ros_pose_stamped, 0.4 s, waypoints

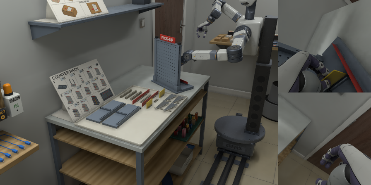R 417 33 296, 0 0 -100, 100 -7 0, 32, tips 15 23 124, 24 71 125, 6 70 125, -10 40 66, -21 39 60. L 505 511 77, 21 20 -96, -87 49 -9, 0, tips 14 -40 124, 23 -52 126, 6 -53 125, -10 -43 56, -21 -40 52. Base. Camera -138 2373 791, 41 -82 -40, -90 -44 -2
right_pose: {position: {x: 0.4174, y: 0.0329, z: 0.2959}, orientation: {x: 0.732, y: 0.682, z: -0.001, w: 0.000}}
right_gripper: {position: 0.0320}
right_thumb: {thumb_x: 0.0149, thumb_y: 0.0235, thumb_z: 0.1241}
right_index: {index_x: 0.0235, index_y: 0.0706, index_z: 0.1251}
right_middle: {middle_x: 0.0059, middle_y: 0.0704, middle_z: 0.1251}
right_ring: {ring_x: -0.0097, ring_y: 0.0402, ring_z: 0.0657}
right_little: {little_x: -0.0213, little_y: 0.0393, little_z: 0.0598}
left_pose: {position: {x: 0.5051, y: 0.5106, z: 0.0773}, orientation: {x: -0.505, y: 0.851, z: 0.031, w: 0.144}}
left_gripper: {position: 0.0000}
left_thumb: {thumb_x: 0.0144, thumb_y: -0.0397, thumb_z: 0.1237}
left_index: {index_x: 0.0234, index_y: -0.0519, index_z: 0.1258}
left_middle: {middle_x: 0.0059, middle_y: -0.0531, middle_z: 0.1250}
left_ring: {ring_x: -0.0099, ring_y: -0.0428, ring_z: 0.0558}
left_little: {little_x: -0.0210, little_y: -0.0401, little_z: 0.0524}
base: {forward: 0.0000, left: 0.0000, turn_left: 0.000}

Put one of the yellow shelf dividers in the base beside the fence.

right_pose: {position: {x: 0.4171, y: 0.0330, z: 0.2962}, orientation: {x: 0.732, y: 0.682, z: 0.001, w: 0.000}}
right_gripper: {position: 0.0323}
right_thumb: {thumb_x: 0.0148, thumb_y: 0.0236, thumb_z: 0.1241}
right_index: {index_x: 0.0235, index_y: 0.0705, index_z: 0.1251}
right_middle: {middle_x: 0.0057, middle_y: 0.0703, middle_z: 0.1252}
right_little: {little_x: -0.0211, little_y: 0.0392, little_z: 0.0589}
left_pose: {position: {x: 0.5040, y: 0.5107, z: 0.0707}, orientation: {x: -0.506, y: 0.849, z: 0.033, w: 0.149}}
left_gripper: {position: 0.0008}
left_thumb: {thumb_x: 0.0168, thumb_y: -0.0581, thumb_z: 0.1162}
left_index: {index_x: 0.0210, index_y: -0.0416, index_z: 0.1216}
left_middle: {middle_x: 0.0052, middle_y: -0.0452, middle_z: 0.1207}
left_ring: {ring_x: -0.0101, ring_y: -0.0431, ring_z: 0.0552}
left_little: {little_x: -0.0203, little_y: -0.0401, little_z: 0.0528}
base: {forward: 0.0000, left: -0.0001, turn_left: 0.000}
